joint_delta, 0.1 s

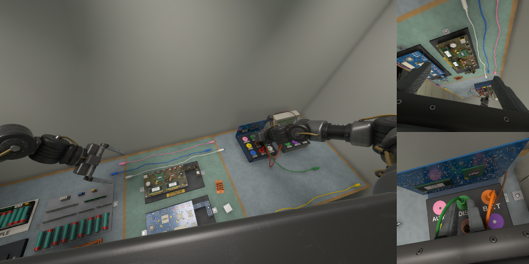R joints 64 59 -106 93 -15 -26 101, 564 -418 79, 57 7 -82, 12 -99 0, 18. L joints 73 66 -94 114 -50 11 20, 420 290 204, 0 -57 -82, 90 -35 24, 110. Torso joints 879. Base. Head -9 53. Camera 124 -11 767, 60 -9 -80, -15 -99 0

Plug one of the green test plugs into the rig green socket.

R536540515566444482511500 L500500500500500500500500 B500500500
